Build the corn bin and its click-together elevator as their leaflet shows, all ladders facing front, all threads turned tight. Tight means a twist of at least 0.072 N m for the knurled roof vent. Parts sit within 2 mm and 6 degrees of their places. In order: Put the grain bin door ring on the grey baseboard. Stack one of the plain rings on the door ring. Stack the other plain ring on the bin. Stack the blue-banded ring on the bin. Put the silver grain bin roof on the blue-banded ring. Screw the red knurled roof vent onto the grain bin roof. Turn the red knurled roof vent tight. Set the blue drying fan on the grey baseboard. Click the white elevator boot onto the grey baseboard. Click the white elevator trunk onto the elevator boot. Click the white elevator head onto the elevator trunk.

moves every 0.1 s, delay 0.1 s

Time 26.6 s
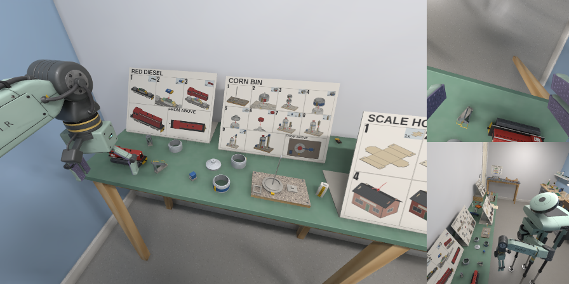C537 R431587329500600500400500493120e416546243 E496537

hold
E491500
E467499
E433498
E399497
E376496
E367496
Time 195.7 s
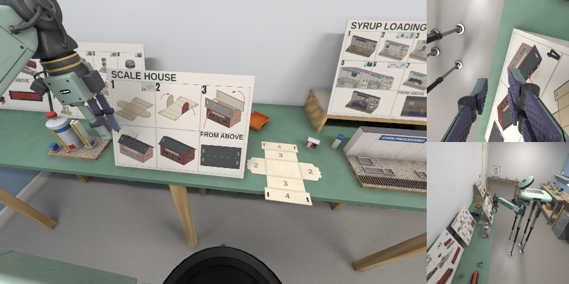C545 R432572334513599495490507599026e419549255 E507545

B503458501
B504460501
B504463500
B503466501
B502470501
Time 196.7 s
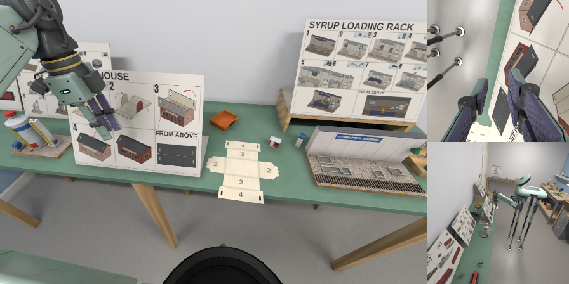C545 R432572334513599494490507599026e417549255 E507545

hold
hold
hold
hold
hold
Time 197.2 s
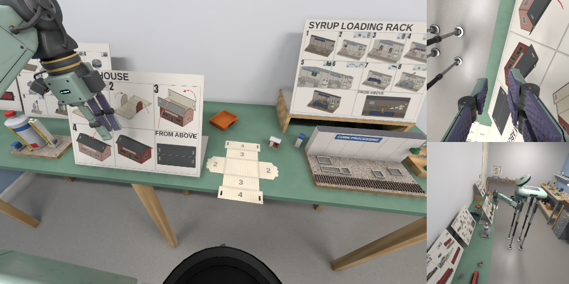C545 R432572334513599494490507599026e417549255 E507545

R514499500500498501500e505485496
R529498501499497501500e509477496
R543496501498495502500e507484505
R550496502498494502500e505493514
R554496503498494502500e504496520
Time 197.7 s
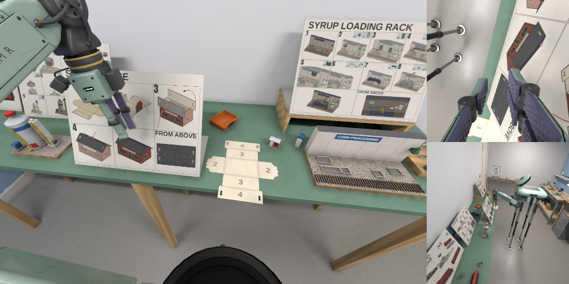C545 R449571334511599493484508598026e420542257 E507545

R553497503498494503500e505498525
R554497503499493503500e506499529
R553497503499493502500e509499532
R554496503498494502500e512496534
R553497504498494502500e516491533
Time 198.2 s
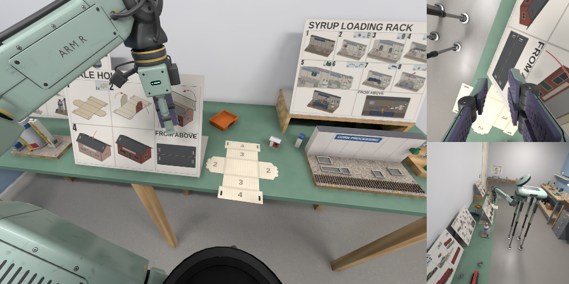C545 R474569336506599492473510596026e423541269 E507545

R554498506499493502500e519494538
R553499508499493502500
R553501511499494502500
R552502514499493503500e531490539
R551503515499493503500e533497542
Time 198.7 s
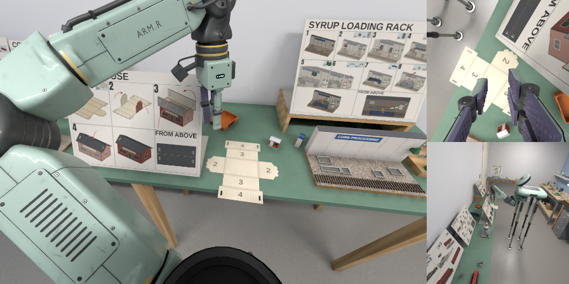C545 R502568340502599490461510591026e434535288 E507545

R550504516499493502500e535497539
R550504517499493502500e538503540
R551504517500493503500e542503538
R550505517500494503500e544498531
R551504518500494503500e547494526
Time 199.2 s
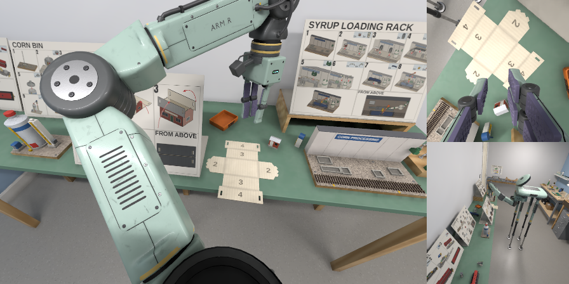C545 R529570349497599487449510585026e454535310 E507545

R550504518500493503500e549495522
R549505518500493503500e549498519
R550506519500492503500e553501518
R550506518501492503500e554503515
R550508518501493503500e557506513
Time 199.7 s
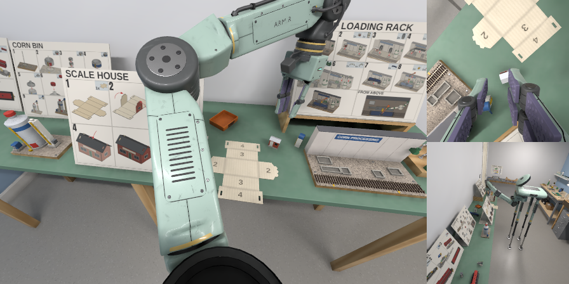C545 R558573359492599485436507577026e488534324 E507545

R550509518501492503500e559509511
R545511517500491504500e557511506
R539514514500491504500
R525517509501492504500
R512518504501493503500
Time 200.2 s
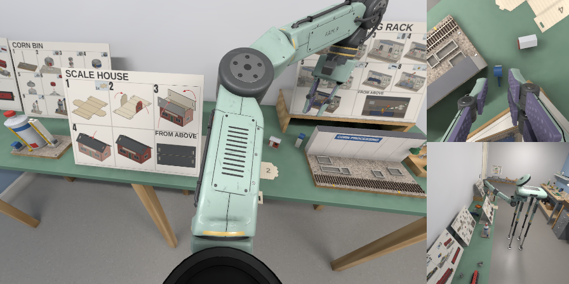C545 R580579366488598482426503567026e513539327 E507545

R502512502501496502500
R500505500
R500501500
hold
R499501501
R497510501
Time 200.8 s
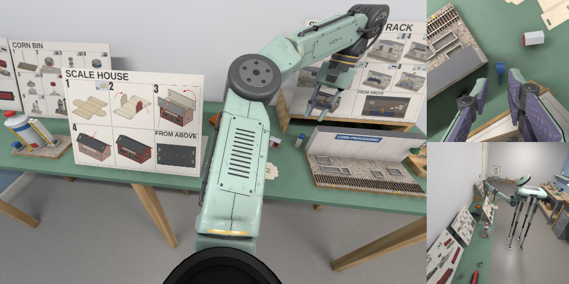C545 R581583367486598483423500563026e516541328 E507545

R495519501500499500500
R494527499e485507505
R495529496e485506505
R496527495e488508505
R497525496e489508504
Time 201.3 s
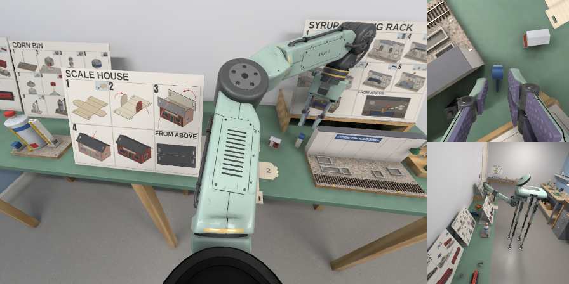C545 R579595366486598483422500563026e510545330 E507545

R497521497
R497516497
R499510498
hold
hold
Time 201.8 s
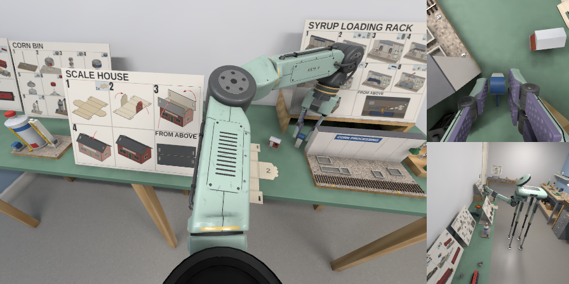C545 R578603365486598483422500563026e507548332 E507545

R499499500500500500482
hold
hold
hold
hold
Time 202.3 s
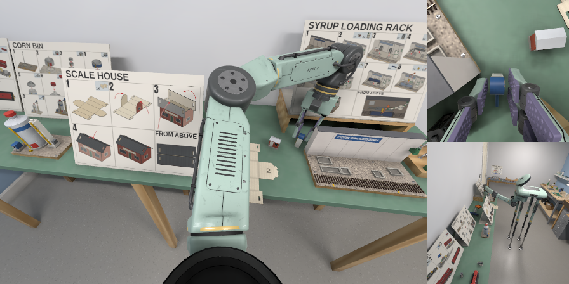C545 R578603365486598483422500563026e507548332 E507545

hold
hold
hold
hold
hold
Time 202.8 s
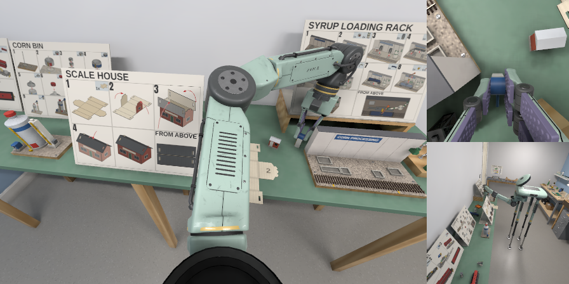C545 R578603365486598483422500563016e507548332 E507545

hold
hold
R503486502
R505470505
R506457507e518484491
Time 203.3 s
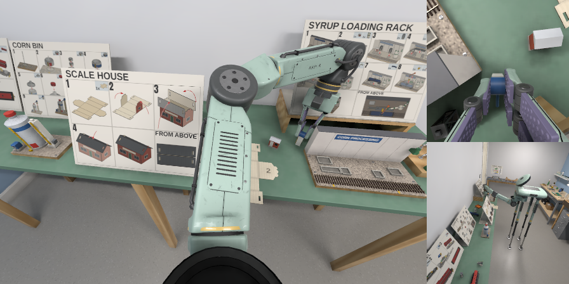C545 R579597366486598483422500563016e509546331 E507545

R506453508500499500500e521483489
R501457505502491500500e511483490
R493467500504483500500e493482492
R476478492505477500500e465479493
R462485483504475500500e444483495
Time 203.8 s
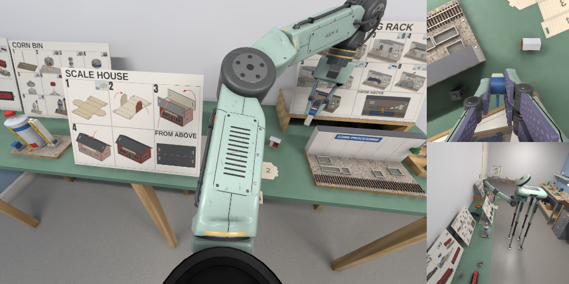C545 R578578367489598484413498549016e513538327 E507545

R453491477503475499500e432496497
R450495476502475499500e432502494
R449497476501476499500e435505490
R449497475501477499500e439506486
R449497475501477499500
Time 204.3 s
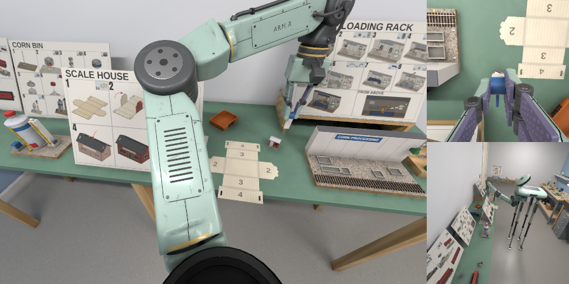C545 R551574354498599488400498502016e474535321 E507545

R449498475500477499500e444506476
R449498475500478499500e447511475
R450499476500479499500
R448498476500478499500
R449498476499478499500
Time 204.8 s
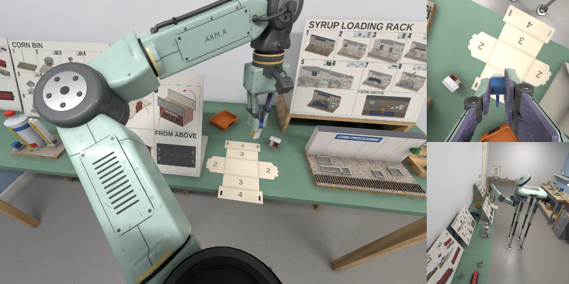C545 R527573342504600491406501466016e450538309 E507545

R449498476499478499500
R448499477499478499500e461504449
R450499479498479498500e466505449
R454499482498481498500
R462499486499484499500
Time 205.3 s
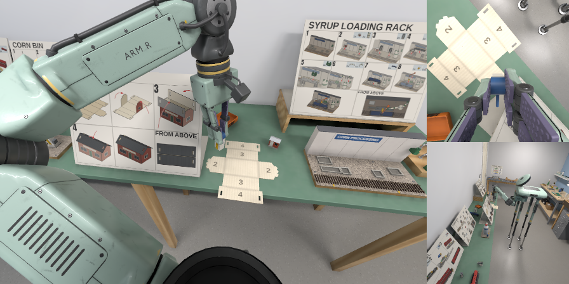C545 R501572330511599493426503433016e429541284 E507545

R472500490499489499500
R485500495499494500500
hold
hold
hold
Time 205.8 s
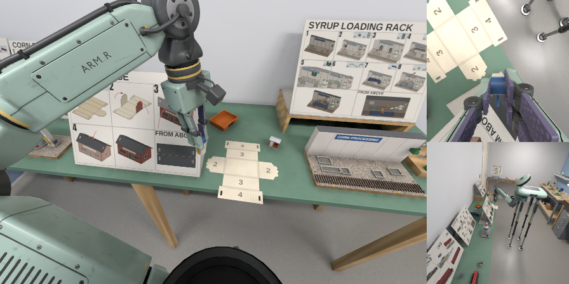C545 R491572327512599494436503423016e422544272 E507545

hold
B500502500
B500506500
B500510500
B500513500
B499517500
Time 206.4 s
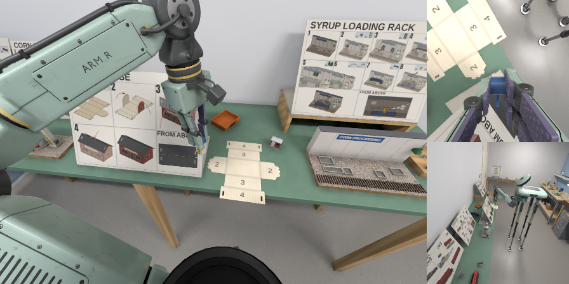C545 R491572327512599494436503423016e422544272 E507545

B499521500
B499525500
R499500500 B500528500
B500531499
B499534499
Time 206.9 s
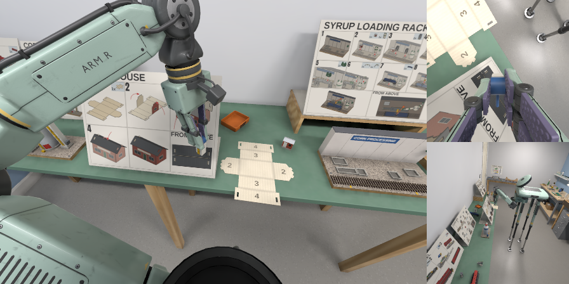C545 R491572327512599494436503423016e422544272 E507545

B499536500
B499539500
B499540500
B499543499
B499543499
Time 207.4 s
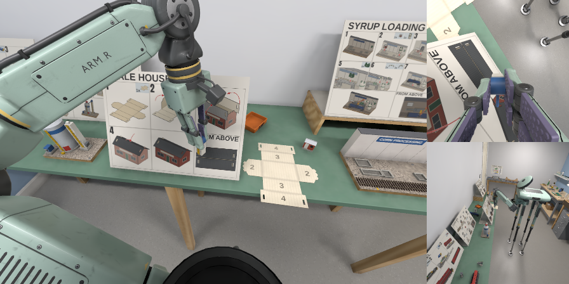C545 R491572327512599494436503423016e422544272 E507545

B499544500
B499545500
B499546500
B499546499
B499545499
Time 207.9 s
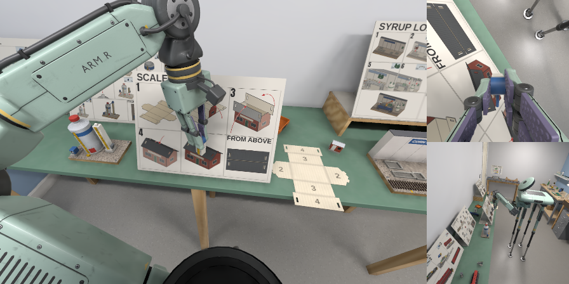C545 R491572327512599494436503423016e420544272 E507545

B499544500
B498543500
B498542500
B499540499
B500539500
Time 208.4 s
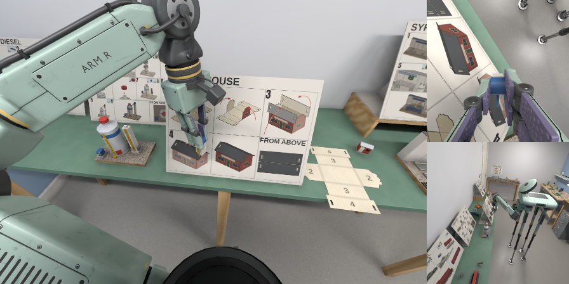C545 R491572327513599494436503423016e423544272 E507545

B499537500
B499533500
B499531499
B500528499
B499525500
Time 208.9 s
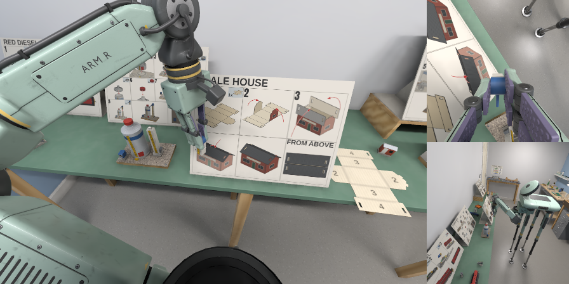C545 R491572327512599494436503423016e422544272 E507545

B499521500
B499517500
B500514500
B500510500
B500506500
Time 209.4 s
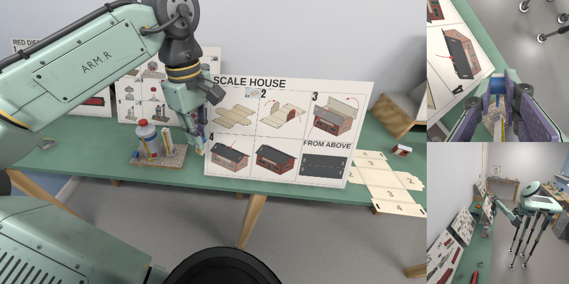C545 R491572327513599494436503423016e422544272 E507545

hold
hold
R491496508500495500500
R481492517499489499500
R472489526499484498500
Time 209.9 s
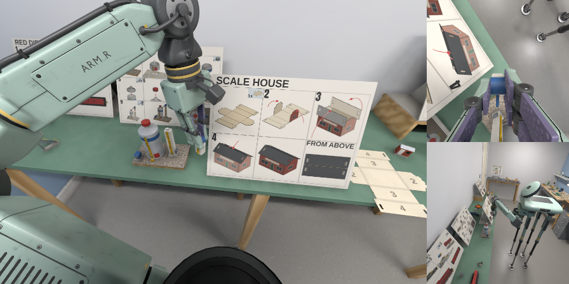C545 R489572328512599494438503421016e422544272 E507545

R467488531499481498500
R465487532498480498500
R465487532498479498500e505491502
R469490529498480498500e505491503
R474495524499482498500e504494503
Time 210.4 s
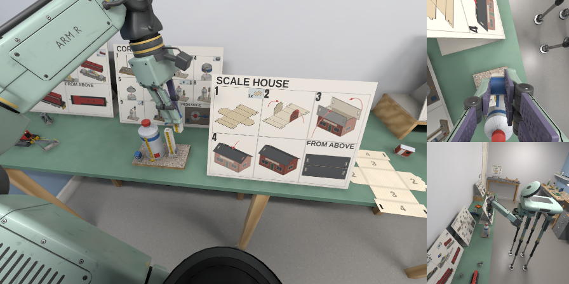C545 R471565345520598496471501404016e424541273 E507545

R484505515499487499500
R494512506499492500500
R499510501500496500500
R500504500
hold
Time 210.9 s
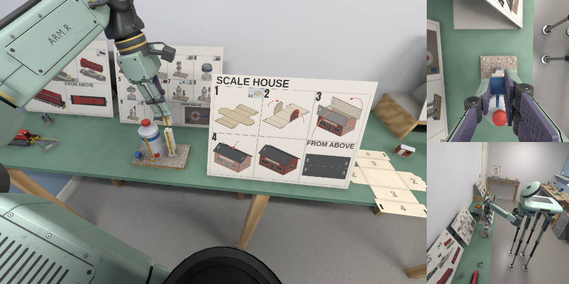C545 R465567350522597498488500401016e424541272 E507545

hold
R498503499499500500500
R496505498499499500500
R496505498
R498503499
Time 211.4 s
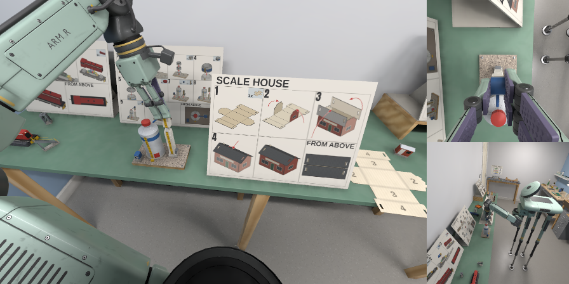C545 R464569349522597497489499401016e423542272 E507545

R500502500
R501503500
R500503500
R500504500
R500505500
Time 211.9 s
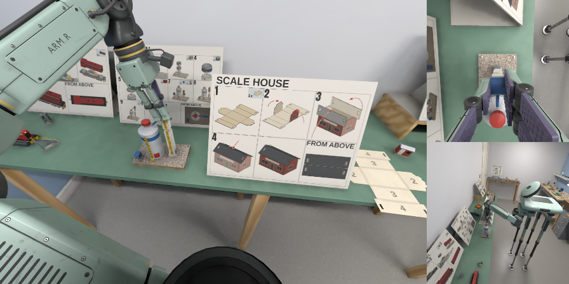C545 R464570349522597497489499401016e423543272 E507545

R500506500
R500507500
R500508501
R500509501
R500509501
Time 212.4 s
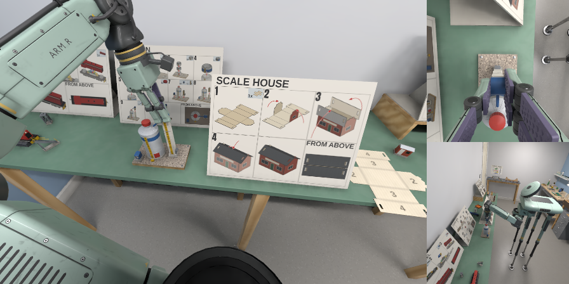C545 R464572350523597497489500401016e422544272 E507545

R500507500
hold
hold
R500504501
R500501501
R500500501
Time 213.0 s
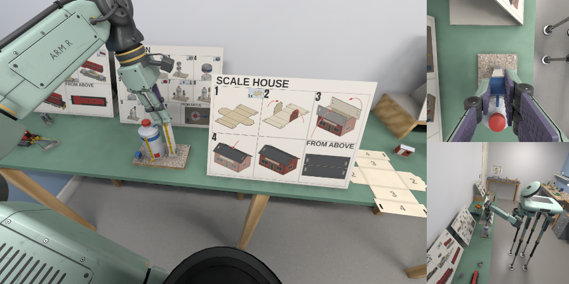C545 R464572349523597497489499401016e422544272 E507545

R500499500
hold
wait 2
R500500500500500500512
hold
hold
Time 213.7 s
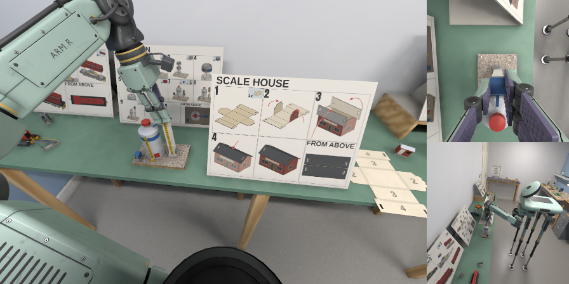C545 R464572349522597497489499401020e422544272 E507545

R500501500
hold
hold
hold
R498488501
R496477500
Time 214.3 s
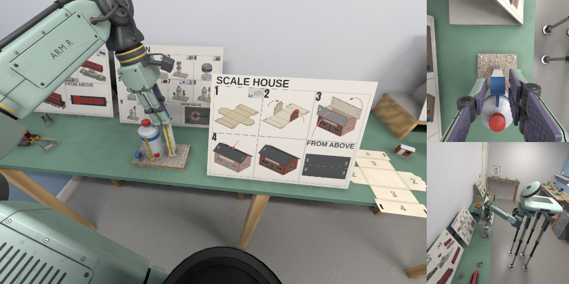C545 R464572349522597497489499401028e422544272 E507545

R499474496
R504479490500500500532
R514487480
R524495471e494504488
R528501465e492508486
